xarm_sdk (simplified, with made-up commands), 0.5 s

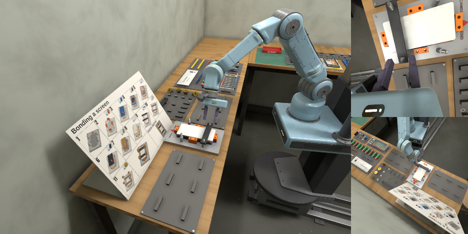R 584 285 77, 10 49 -87, 98 -19 1, 35. Base. Camera 582 1012 619, 15 -79 -60, -99 -17 -3
arm.set_servo_cartesian([584.4, 284.9, 77.3, 179.7, -30.0, 79.1])
arm.set_gripper_position(409)
base.move(0.0, 0.0, 0.0)

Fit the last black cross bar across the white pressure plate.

arm.set_servo_cartesian([661.3, 204.5, 89.7, 175.3, -29.5, 81.4])
arm.set_gripper_position(407)
base.move(0.1, 0.0, 0.0)
